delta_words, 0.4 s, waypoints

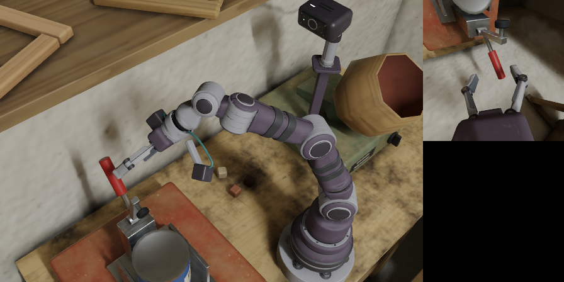R -127 563 436, -66 75 -3, -44 -42 -80, 65. Camera 825, 0 76 65, 100 0 0

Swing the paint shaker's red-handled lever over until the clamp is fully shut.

R left 18 down 3 tipaway 6 ccw 6 tipleft 3
